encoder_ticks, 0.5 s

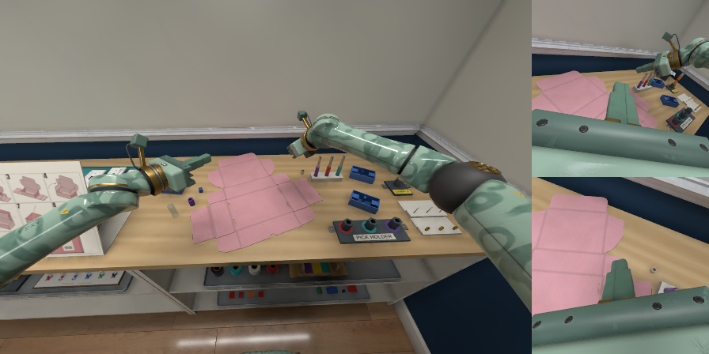R joints 84 26 -81 69 77 -57 25, 711 -124 179, 61 28 -74, 56 -81 16, 0. L joints 44 56 -45 123 41 -29 48, 545 149 277, 76 -63 -18, -61 -78 14, 0. Torso joints 330. Base. Head -2 43. Camera 152 -3 571, 73 -3 -68, -3 -100 0
3001,2348,1129,2836,2926,1400,2338,0,2543,2690,1537,3449,2517,1715,2589,0,330,0,0,2048,2025,2538

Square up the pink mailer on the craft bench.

2998,2265,1088,2711,3145,1105,2550,0,2604,2564,1455,3324,2728,1214,2914,0,330,0,0,2048,2027,2538
